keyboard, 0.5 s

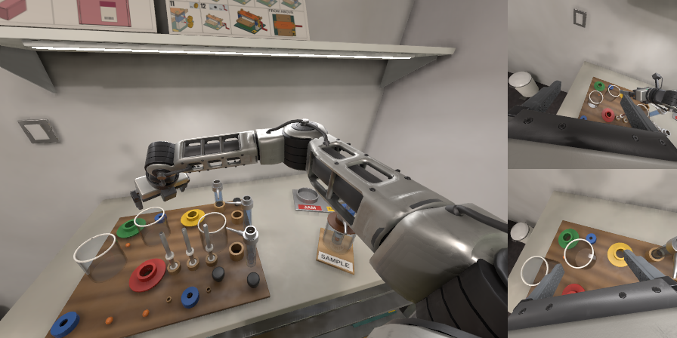R -276 316 409, -43 79 44, 72 0 70, 110. L -433 60 113, -31 54 78, 93 -1 38, 110. Base. Head -34 29. Camera 1369, 0 48 88, 100 0 0

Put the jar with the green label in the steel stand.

R> a61 f53 w5 k4 e1 l4
